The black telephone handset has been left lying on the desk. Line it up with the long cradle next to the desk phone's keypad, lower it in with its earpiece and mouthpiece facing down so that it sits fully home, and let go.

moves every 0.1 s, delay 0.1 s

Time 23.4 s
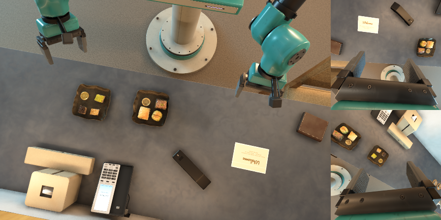C583 R430676313495580440424458451094 L572688283490588454404504527094

hold
L495503497
L487508491499499500500
L478515484498496500500
L471519478498492501500
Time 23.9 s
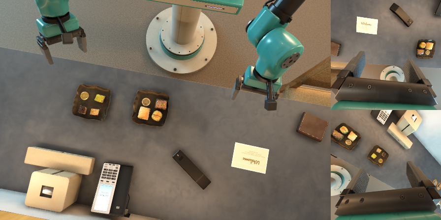C583 R430676313495580440424458451094 L567692279492588453403504525094

L466522475497488501500
L466523474496485501500
L468522475495484501500
L469522476495483501500
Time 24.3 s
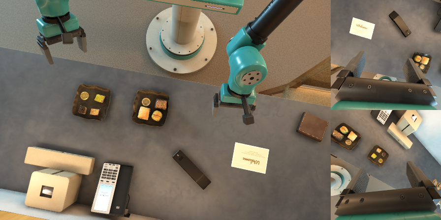C583 R430676313495580440424458451094 L552701268501585447400504504094

L471521477494483500500
L472522477493483499500
L473522477493484499500
L474523477493483499500
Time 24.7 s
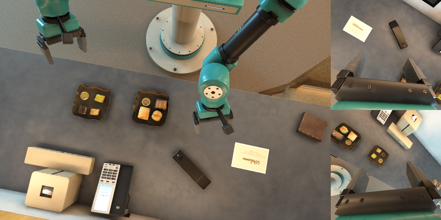C583 R430676313495580440424458451094 L540711258516580442402504478094

L474523478492483499500
L475525477492484498500
L476527477493484498500
L477528477494483498500
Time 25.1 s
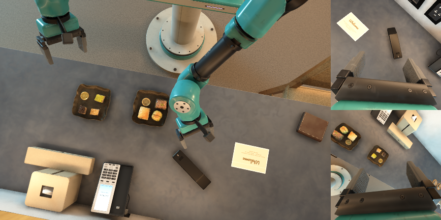C583 R430676313495580440424458451094 L531720250531573439410503457094

L479530477494484498500
L479534476494485497500
L484536476495487497500
L489539478496490498500
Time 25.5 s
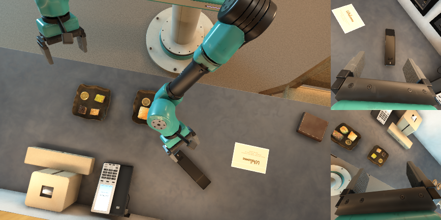C583 R430676313495580440424458451094 L521734239547567443422501437094

L496534482497494499500
L500527487
L502517491
L502508496500500500500
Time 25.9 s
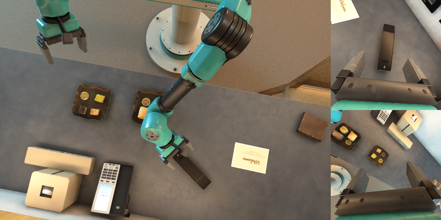C583 R430676313495580440424458451094 L520747232553564444428500431094

L501503499
hold
L500500500
hold
L500500500500500500488
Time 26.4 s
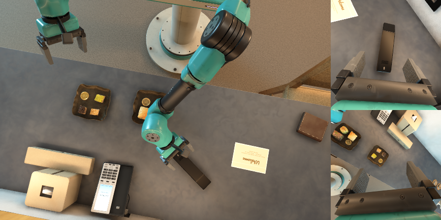C583 R430676313495580440424458451094 L520749232553564444428500431094

L502503497
L506509492500500500488
L508515490
L507520491500501500488
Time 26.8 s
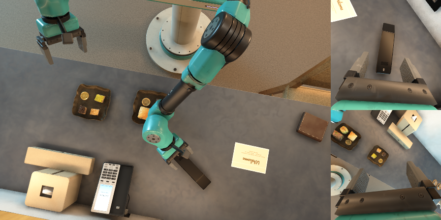C583 R430676313495580440424458451094 L522751230553564445428500431077

L505520493
L505517495500500500490
L503511497
L501506498
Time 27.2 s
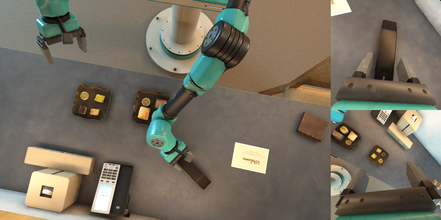C583 R430676313495580440424458451094 L524759227553564444427500431058

L500503499
hold
L500500500500500500476
hold
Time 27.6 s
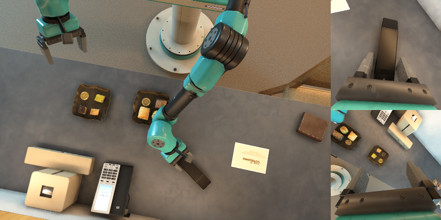C583 R430676313495580440424458451094 L524760227553564444427500431058

hold
hold
hold
hold
R504502495500499499500 L500491501500501500500
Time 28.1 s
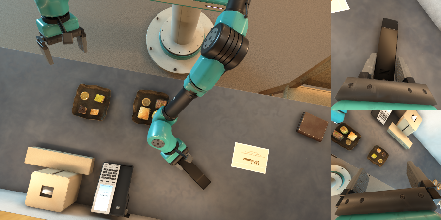C583 R430676313495580440424458451094 L524760227553564444427500431047

R508503490500498498500 L500482501499502500500
R512506485501497498500 L499477500499507500500
R515507482500495497500 L498478500499513500500
R519509480499494496500 L498480500500516500500
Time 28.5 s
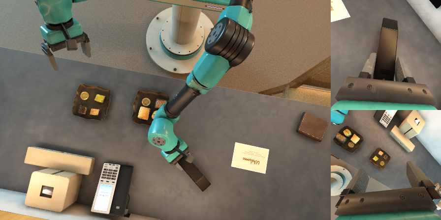C583 R435678307501580440425461447094 L524752227546564438420499439047

R519509480499494496500 L498485500501517500500
R519510481498494496500 L498489500502518499500
R518509481497493496500 L498490501502519499500
R517508482498493496500 L497491501502519500500
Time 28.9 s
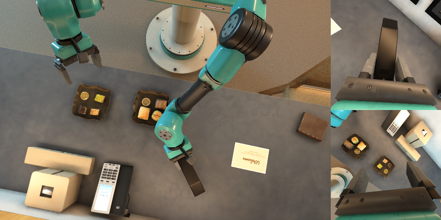C583 R442682300510578439427464442094 L523747227531565431409501459047

R516507483498494497500 L497491501502518500500
R516507484498495497500 L497492501502518499500
R515507485499495498500 L497492502503518499500
R515508485499494498500 L497492502503518499500
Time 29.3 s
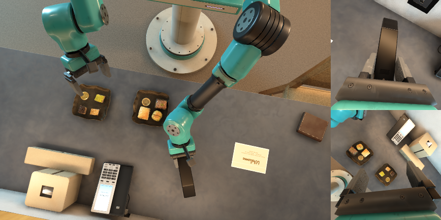C583 R449685292519576438431465437094 L521743228512567427401503486047

R515507485499494497500 L498492503503518500500
R515508484500494496500 L497492502503518500500
R516508485501493496500 L497492503503518500500
R516508485501493496500 L497493503503518499500
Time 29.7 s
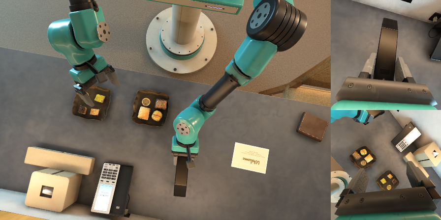C583 R455688286528575439435468431094 L520740229493571430401503513047

R517508484501492495500 L498492503503518499500
R517509485501492494500 L497492503503518500500
R516508486501492494500 L498492504503518501500
R515507487501492494500 L497493505503518501500
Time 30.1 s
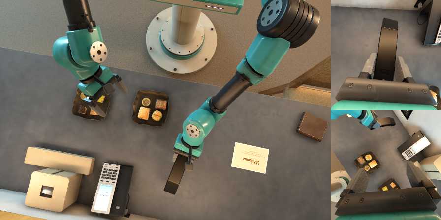C583 R463692278542572445442475422094 L518737231473575439410502543047

R515507487501492494500 L497492504502518501500
R513507488501492495500 L497493504501516501500
R512506490501493495500 L497493503501515502500
R512506490501493495500 L497494504501515502500
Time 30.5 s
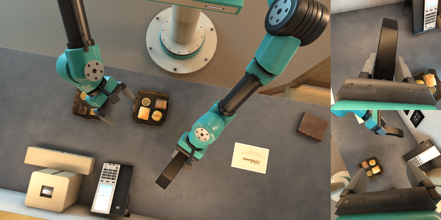C583 R469695273552570451449479416094 L517734233459576449422500562047

R513507490501493494500 L498494505501517502500
R514507489501493494500 L498492505500518502500
R515507488502492494500 L497492505499518503500
R515508489502492495500 L497493506499518504500
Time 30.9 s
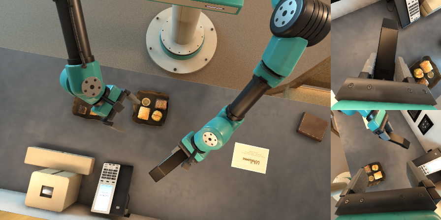C583 R476698268564565460458486410094 L516731236444574464443497582047

R515509489502492495500 L497493506499518504500
R516508489502492495500 L498493507498518504500
R517509488503492495500 L497494508498518504500
R519510488503492495500 L497494508498517503500
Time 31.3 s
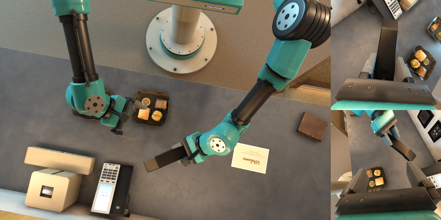C583 R482702263573561471469492405094 L515728239432570479468496595047

R520512487503492496500 L497494509498517503500
R521512487503493497500 L498494510498518503500
R521513488503494497500 L498494511498518503500
R521514489502495497500 L497495513498517503500
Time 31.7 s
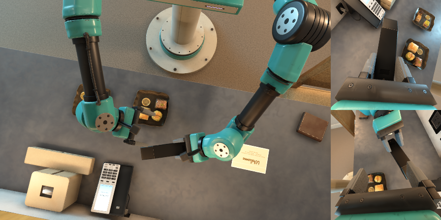C583 R491707258579558482479498402094 L514726243426567496494499600047

R521514490501497498500 L497495514499517502500
R518512493501499500500 L497496516500514501500
R514509495501499500500 L496497517501511500500
R509506497 L496497514501507500500
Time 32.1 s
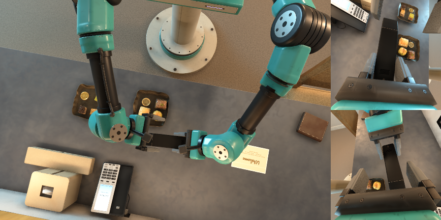C583 R499712254581558486482500402094 L512724250425566512515499599047

R504503498 L498499507
R502501499 L500499503
L500500501
hold
